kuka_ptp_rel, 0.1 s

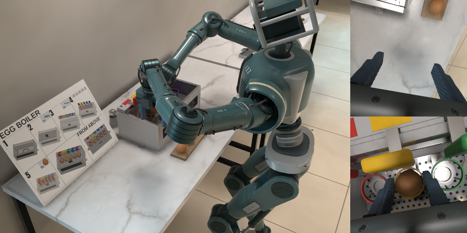R joints 109 -5 -119 81 -90 64 94, 516 66 112, 39 -5 -92, -14 -99 -1, 47. L joints 121 61 -108 114 107 -92 -47, 401 270 221, 0 0 -100, -99 14 0, 80. Torso joints 374. Base. Camera -84 1220 1005, 31 -75 -59, -92 -38 -1

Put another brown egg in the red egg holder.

R: PTP_REL {A1 1.44, A2 0.88, A3 0.97, A4 1.52, A5 0.71, A6 0.97, A7 0.11}
R: GRIP(79.7)
L: PTP_REL {A1 -0.02, A2 -0.05, A3 0.00, A4 -0.05, A5 0.01, A6 0.00, A7 0.00}
